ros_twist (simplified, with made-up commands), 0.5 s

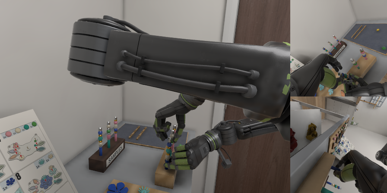R 428 278 71, 46 81 -37, -87 50 1, 0, tips 16 37 125, 17 57 126, 7 45 63, -10 43 56, -22 42 51. L 431 279 158, 0 0 -100, -73 -69 0, 20, tips 15 -29 124, 24 -65 125, 6 -65 125, -10 -41 65, -21 -40 60. Base. Camera -65 479 404, 95 -22 -21, -22 -97 3

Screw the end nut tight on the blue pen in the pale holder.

right_twist: {linear: {x: 0.000, y: -0.001, z: 0.000}, angular: {x: 0.00, y: 0.00, z: 0.00}}
right_gripper: {position: 0.000}
right_thumb: {thumb_x: 0.000, thumb_y: 0.000, thumb_z: 0.000}
right_index: {index_x: 0.000, index_y: 0.000, index_z: 0.000}
right_middle: {middle_x: 0.000, middle_y: 0.000, middle_z: 0.000}
right_ring: {ring_x: 0.000, ring_y: 0.000, ring_z: 0.000}
right_little: {little_x: 0.000, little_y: 0.000, little_z: 0.000}
left_twist: {linear: {x: 0.003, y: -0.001, z: 0.001}, angular: {x: 0.02, y: 0.00, z: 1.71}}
left_gripper: {position: 0.021}
left_thumb: {thumb_x: 0.000, thumb_y: 0.000, thumb_z: 0.000}
left_index: {index_x: 0.000, index_y: 0.000, index_z: 0.000}
left_middle: {middle_x: 0.000, middle_y: 0.000, middle_z: 0.000}
left_ring: {ring_x: 0.000, ring_y: 0.000, ring_z: 0.000}
left_little: {little_x: 0.000, little_y: 0.000, little_z: 0.000}
cmd_vel: {linear: {x: 0.000, y: 0.000}, angular: {z: 0.000}}
